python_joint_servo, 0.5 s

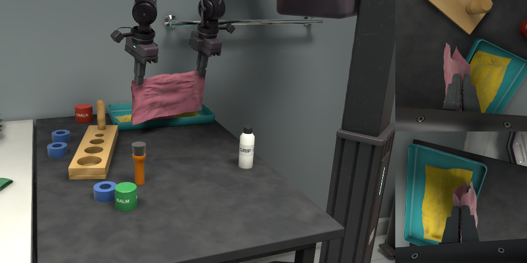R joints 90 13 -111 100 -72 -16 104, 445 -29 185, 21 -7 -97, -93 29 -22, 2. L joints 85 47 -104 99 -62 -13 33, 516 194 184, 21 -7 -98, 93 -29 22, 2. Torso joints 875. Base. Camera -348 1125 487, 53 -77 -35, -82 -58 2
right.servo_j([1.568, 0.235, -1.941, 1.739, -1.256, -0.287, 1.809])
right.gripper.move(0.002)
left.servo_j([1.478, 0.818, -1.820, 1.727, -1.076, -0.231, 0.568])
left.gripper.move(0.002)
torso.move(0.875)
base.move(0.000, 0.000, 0.000)

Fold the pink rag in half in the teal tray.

right.servo_j([1.657, 0.040, -2.132, 1.645, -1.275, -0.285, 2.264])
left.servo_j([1.438, 0.656, -1.835, 1.434, -0.796, -0.116, 0.112])
left.gripper.move(0.000)
